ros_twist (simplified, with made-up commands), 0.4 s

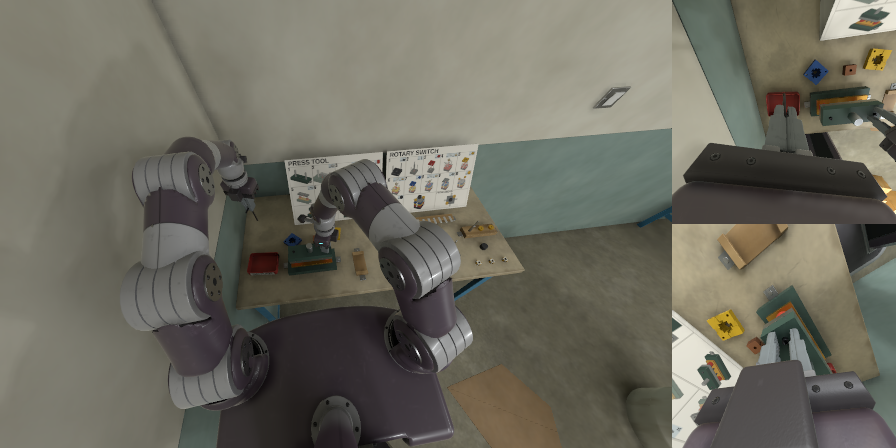R 431 -28 127, -1 0 -100, -92 39 0, 19. L 544 220 278, 1 0 -100, -31 -95 -1, 4. Camera 15 -9 885, 56 -8 -82, -14 -99 0

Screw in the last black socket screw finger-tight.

right_twist: {linear: {x: 0.000, y: -0.001, z: -0.002}, angular: {x: 0.01, y: 0.00, z: 2.09}}
right_gripper: {position: 0.019}
left_twist: {linear: {x: 0.000, y: 0.001, z: 0.000}, angular: {x: 0.00, y: 0.00, z: 0.00}}
left_gripper: {position: 0.000}
